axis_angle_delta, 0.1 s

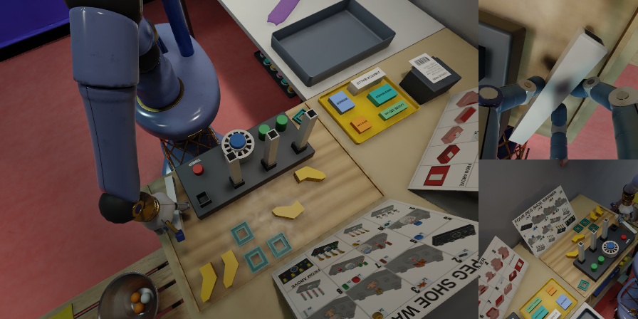R 442 -129 58, -6 9 -99, -18 -98 -7, 27, tips 0 -24 147, 17 11 145, -17 11 145. Base. Camera 660 16 726, -37 14 -92, 48 88 -6

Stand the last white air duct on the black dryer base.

position: -0.1 0.5 4.2; rotation: 0.52 -0.57 0.64 17.2; gripper: 1.2; thumb: 0.0 1.0 -0.3; index: -0.3 -0.7 -0.2; middle: 0.3 -0.8 -0.2
base: 0.0 0.0 0.0
